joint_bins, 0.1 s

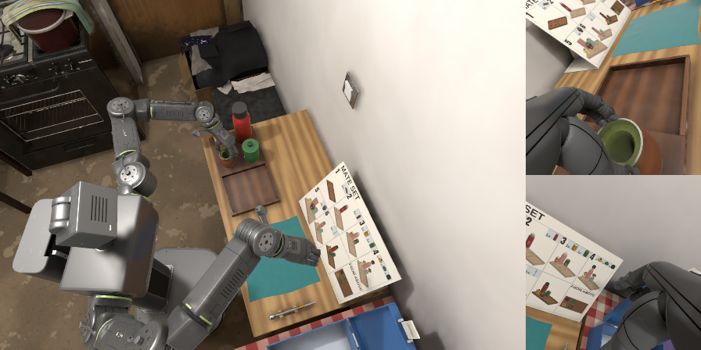R joints 137 14 -115 80 -76 70 -118, 567 -15 415, 0 0 -100, 100 0 0, 81, tips 13 -10 103, 18 89 104, 3 90 105, -11 90 102, -24 88 86. L joints 100 119 -110 113 113 -57 -39, 298 457 108, -9 -18 -98, -89 45 0, 49, tips 13 -9 105, 20 -70 105, 6 -71 105, -8 -35 47, -18 -35 42. Torso joints 681. Base. Camera 521 -228 1300, -5 44 -90, 100 3 -4

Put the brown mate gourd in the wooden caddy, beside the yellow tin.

128 128 128 128 128 128 128 255 128 128 128 128 128 128 128 128 128 128 128 128 128 128 128 128 128 128 128 128 129 128 107 128 128 128 128 128 128 128 128 128 128 128 128 128 128 128 128 128 128 128
